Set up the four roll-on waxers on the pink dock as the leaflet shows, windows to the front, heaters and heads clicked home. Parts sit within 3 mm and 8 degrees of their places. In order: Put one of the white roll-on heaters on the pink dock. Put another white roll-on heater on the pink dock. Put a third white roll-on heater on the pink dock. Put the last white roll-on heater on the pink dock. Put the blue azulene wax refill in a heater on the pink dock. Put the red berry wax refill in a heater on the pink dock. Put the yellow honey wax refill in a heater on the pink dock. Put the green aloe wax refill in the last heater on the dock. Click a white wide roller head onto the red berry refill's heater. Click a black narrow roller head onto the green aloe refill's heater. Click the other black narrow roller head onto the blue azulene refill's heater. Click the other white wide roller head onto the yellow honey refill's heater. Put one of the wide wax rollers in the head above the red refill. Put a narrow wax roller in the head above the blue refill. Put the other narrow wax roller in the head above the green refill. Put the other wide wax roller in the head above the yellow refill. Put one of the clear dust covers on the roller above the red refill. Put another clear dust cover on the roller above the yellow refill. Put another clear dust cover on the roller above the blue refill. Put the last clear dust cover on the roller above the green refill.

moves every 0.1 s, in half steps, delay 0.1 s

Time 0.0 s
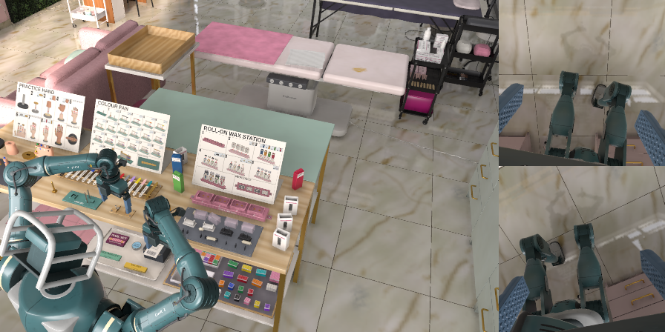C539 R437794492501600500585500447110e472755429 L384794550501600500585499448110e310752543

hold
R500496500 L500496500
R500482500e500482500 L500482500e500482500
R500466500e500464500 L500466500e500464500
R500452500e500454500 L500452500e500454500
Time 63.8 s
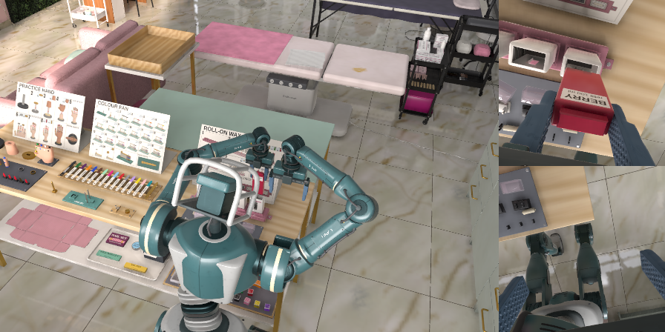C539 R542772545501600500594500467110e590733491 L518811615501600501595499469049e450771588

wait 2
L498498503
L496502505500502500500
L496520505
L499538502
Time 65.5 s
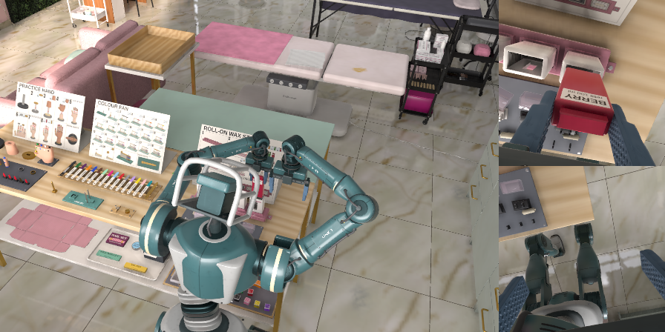C539 R542772545501600500594500467110e590733491 L518816616501600501595499468049e449774589

L501512498
L500516497
L498518499501500498500
L500530500
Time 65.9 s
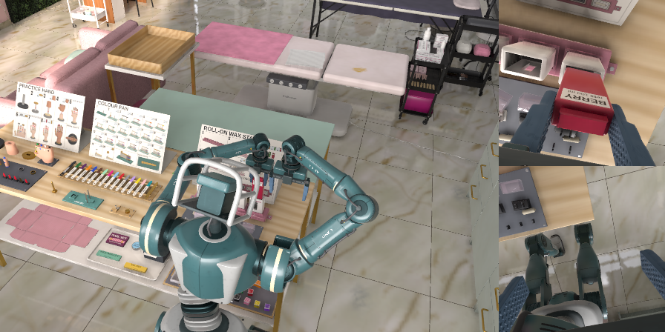C539 R542772545501600500594500467110e590733491 L518819615501600502595500468049e448775589

L500542500
L500554500
L500558500
L500558500
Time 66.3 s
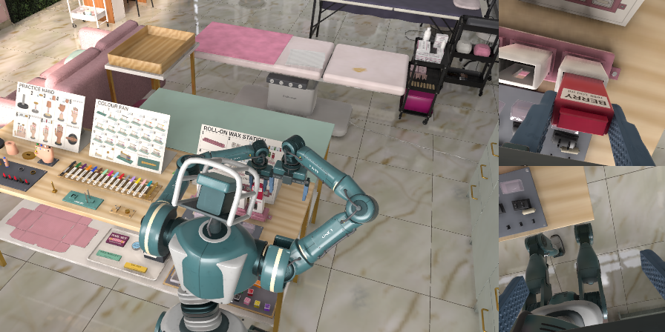C539 R542772545501600500594500467110e590733491 L518832615501600502595500468049e447781590

L500552500
L500538500
L500522500
L500508500
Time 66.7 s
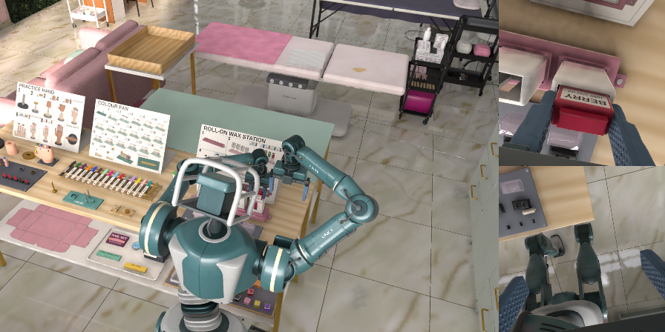C539 R542772545501600500594500467110e590733491 L518838615501600502595500468049e447785590

hold
hold
L500500500
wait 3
L500500500500500500510
hold
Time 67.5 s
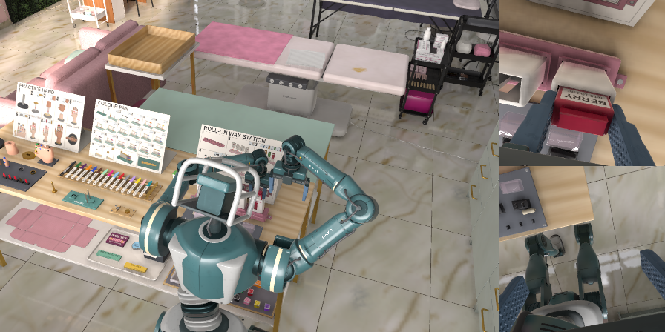C539 R542772545501600500594500467110e590733491 L518838615501600502595500468049e447785590

hold
hold
hold
L500480500
L500452500
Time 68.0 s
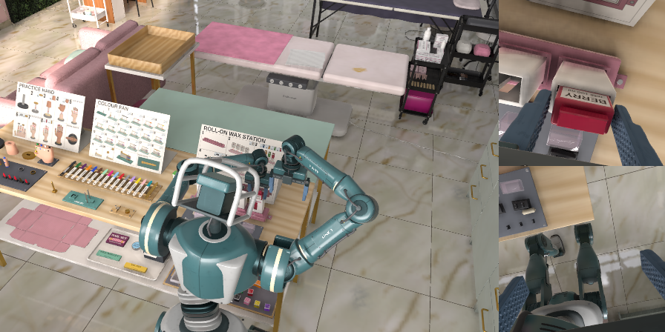C539 R542772545501600500594500467110e590733491 L518838615501600502595500468059e447784590

L487422497
L469406494
L430430492499502502500
L396474488499504502503
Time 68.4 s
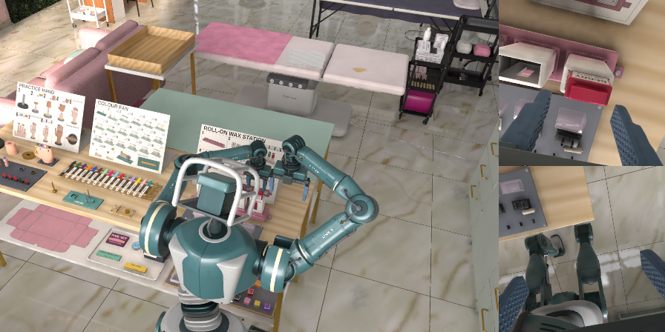C539 R542772545500600500594500467110e590733491 L514821614501600502595499468059e440776591

L375506485
L371516481497504500500
L371520481
L372520483499504502500
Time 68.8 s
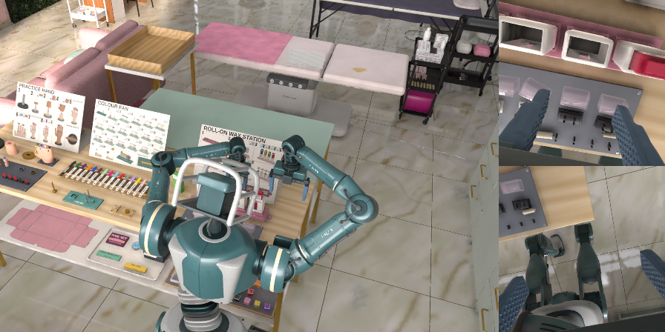C539 R542772545500600500594500467110e590733491 L488822611501600502594500465062e413779591

L371520484499504502500
L372520483497504500503
L371520481
L372520483499504502500
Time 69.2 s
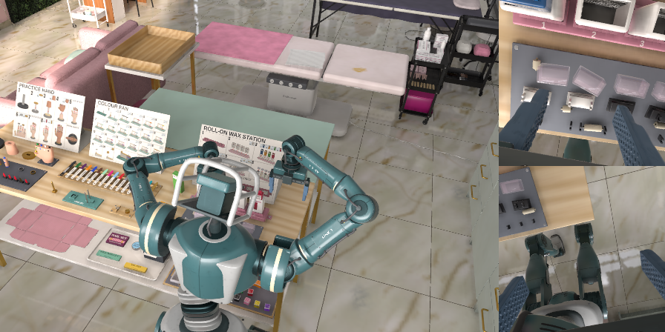C539 R542772545500600500594500467110e590733491 L458826606501600502593499463065e387783582

L371518484499504502500
L372518483497504500500
L375518482
L379518483499504502503
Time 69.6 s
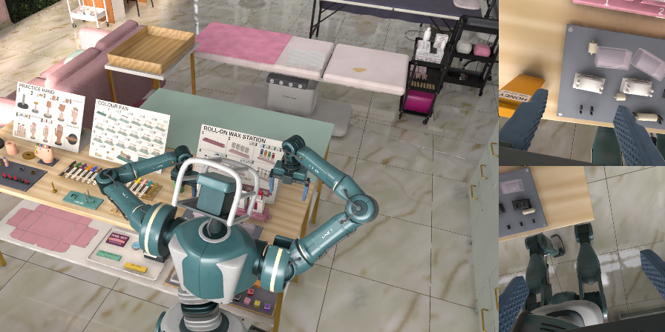C539 R542772545500600500594500467110e590733491 L434829603501600501592499460065e367785565

L404522487
L438528493
L472524497
hold
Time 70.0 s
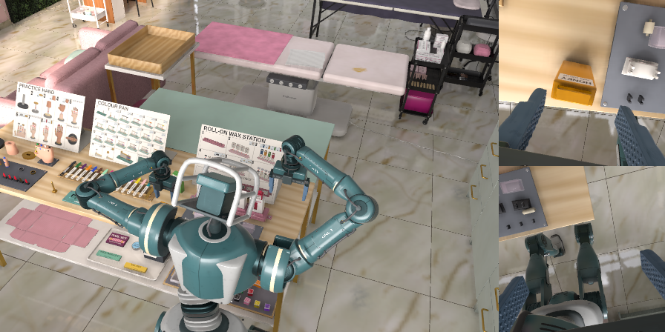C539 R542772545500600500594500467110e590733491 L416835600501600501591500459068e359786553

hold
hold
L499522502
L498544503
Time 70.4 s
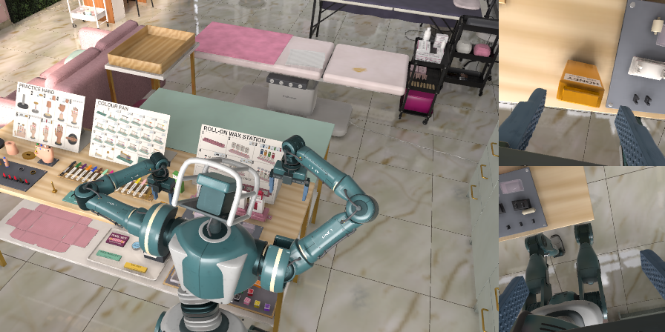C539 R542772545501600500594500467110e590733491 L417835600501600501591500459068e359786553

L499554502
L500548500500500500475
L500530500
hold
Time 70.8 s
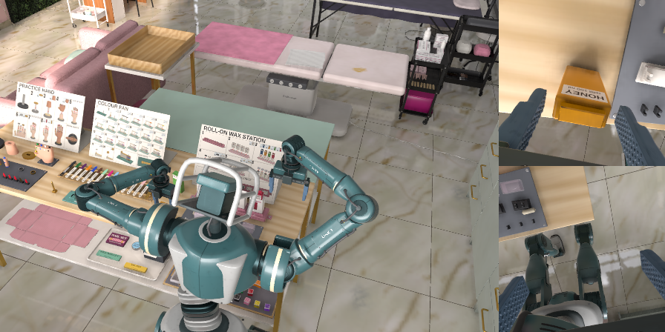C539 R542772545501600500594500467110e590733491 L416846601500600501591500459057e359787553

hold
L500500500
hold
L500496500500500500492
L500472500
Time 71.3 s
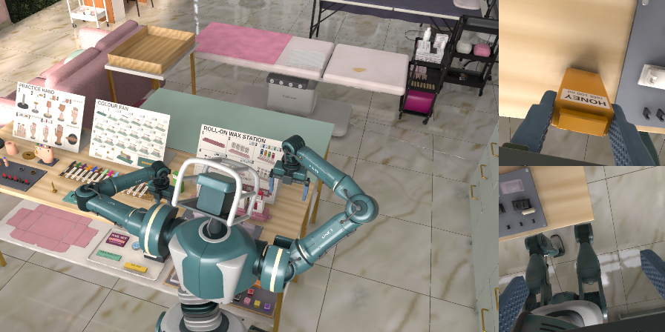C539 R542772545501600500594500467110e590733491 L416846601500600501591500459049e359787553

L502444501
L503412502
Re501500498 L512390507500498500500e513480520
L535386517e530474546
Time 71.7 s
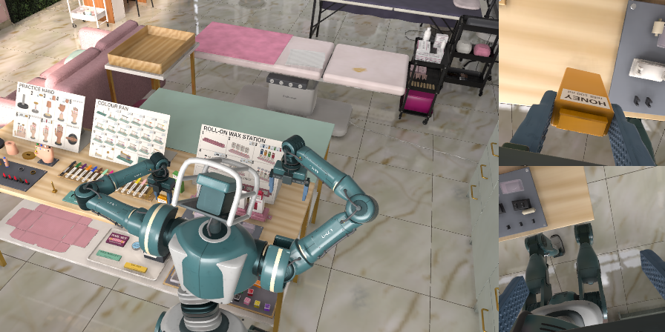C539 R542772545501600500594500467110e590733491 L418826602501600501592500460049e360785554

L558398527499498502500
L583424536499496502500
L600446544502494501500
L609460548
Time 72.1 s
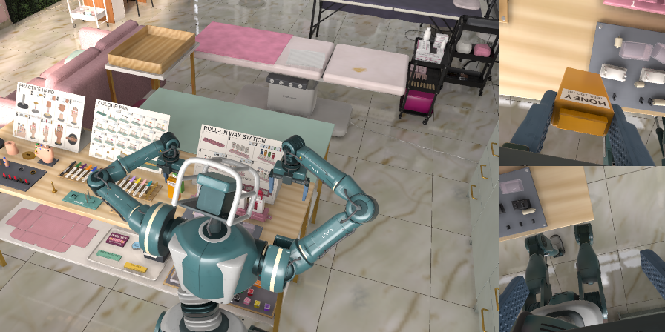C539 R542772545501600500594500467110e590733491 L436811610500600501593501463049e373780571

L611464550501496498500e599466571
L612466551501494498500e602452558
L611466550503494500500e606452549
L612470551503496500500e609452538
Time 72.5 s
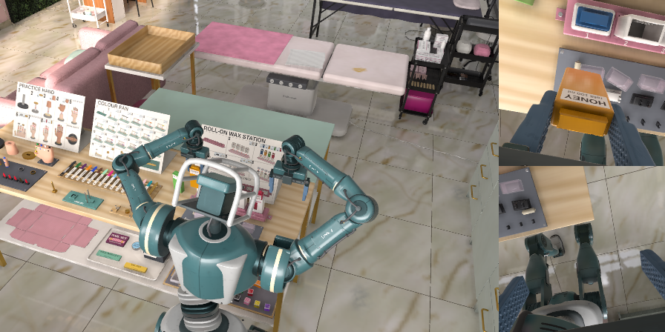C539 R542772545501600500594500467110e590733491 L457805619500600500594500465049e394771584

L608482550501496498500e611460530
L591522542501496498500
L568560532501496498500
L538574519
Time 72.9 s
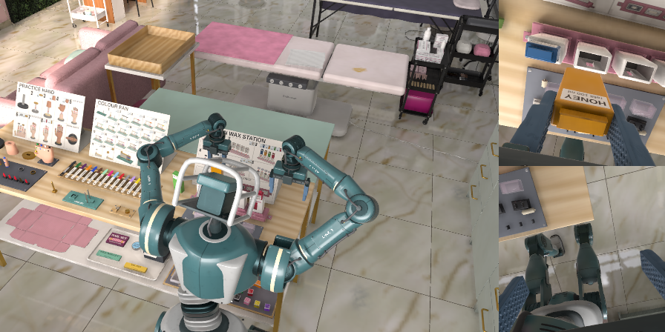C539 R542772545501600500594500467110e590733491 L476808628500600500595500468049e414768590

L513562510
L500536500
hold
hold
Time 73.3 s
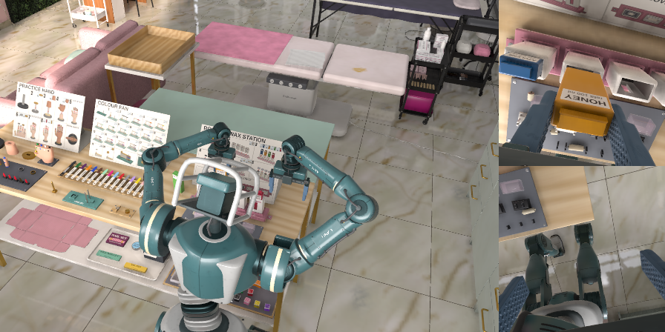C539 R542772545501600500594500467110e590733491 L478816629501600501595500468049e414772591

L499500502
hold
L498506499
L501510496
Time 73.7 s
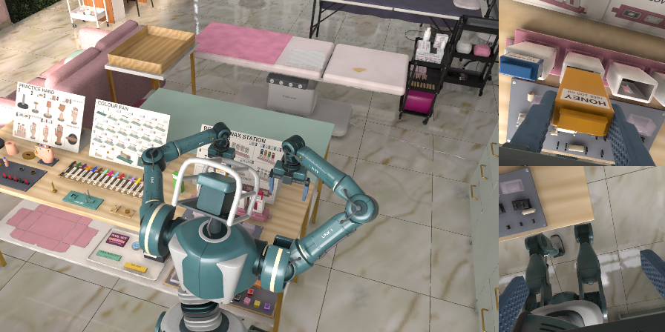C539 R542772545501600500594500467110e590733491 L478817629501600501595500468049e414773591

L500514497
L500518500
L500530500
L500544500
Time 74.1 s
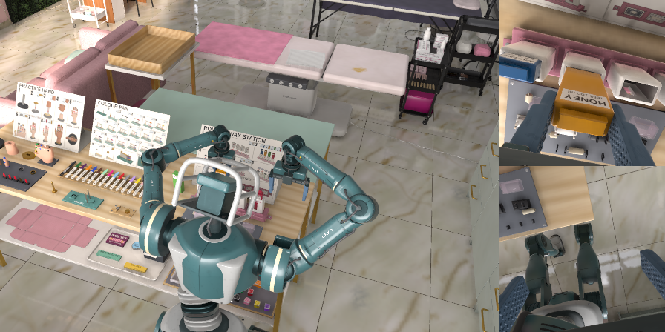C539 R542772545501600500594500467110e590733491 L478822629501600501595500469049e414775591

L500556500
L500558500
L501556498
L500550500
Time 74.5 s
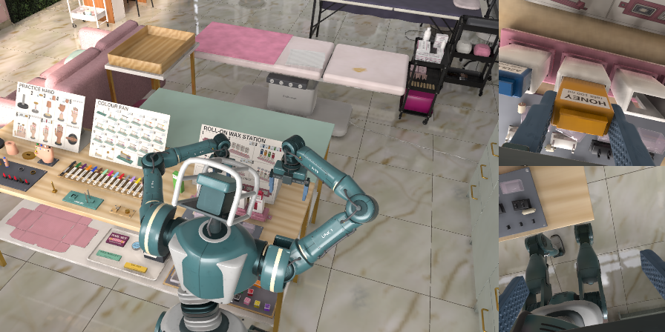C539 R542772545501600500594500467110e590733491 L478835629500600501595500469049e413780591

L500536500
L500522500
L500508500
hold
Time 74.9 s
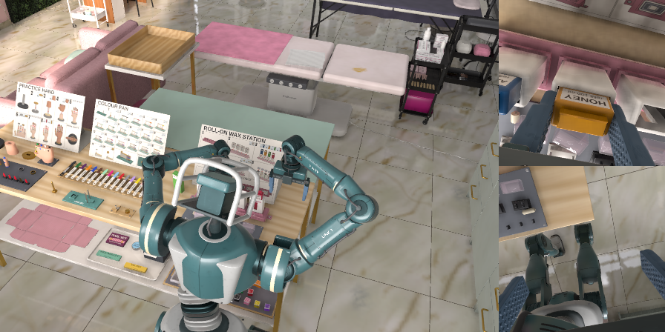C539 R542772545501600500594500467110e590733491 L478838629501600501595500469049e413782592

L500504500
hold
L500500500
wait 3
L500500500500500500510
hold
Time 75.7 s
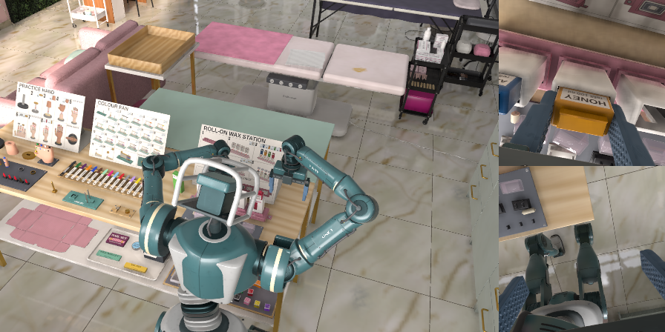C539 R542772545501600500594500467110e590733491 L478838629501600501595500469059e413782592

hold
hold
hold
L500480500
L499454502
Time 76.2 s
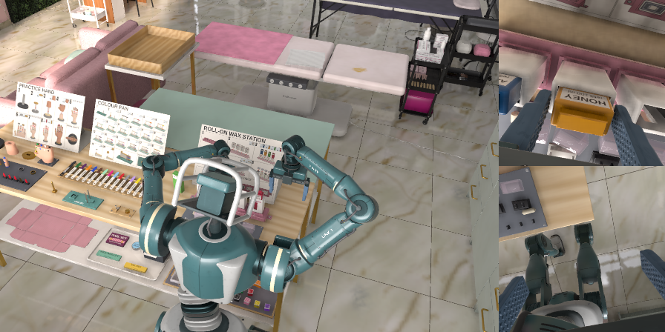C539 R542772545501600500594500467110e590733491 L478835629501600501595500469059e413782592

L491424506500484500500
L477408510500464500500
L465430516500444500500
L456472522500430500503
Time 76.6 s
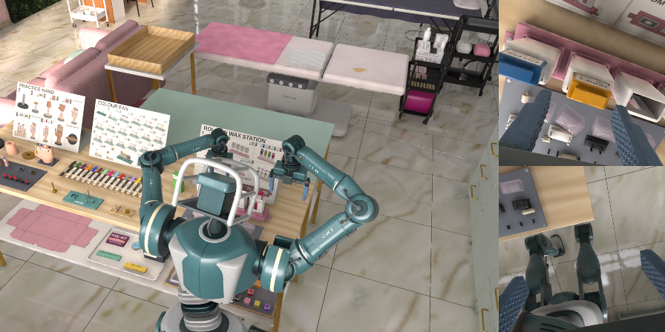C539 R542772545501600500594500467110e590733491 L473821631501600501600499491059e411775590

L449502524500424500500
L448512525500422500500
L449514524500420500500
L450514522500420500500
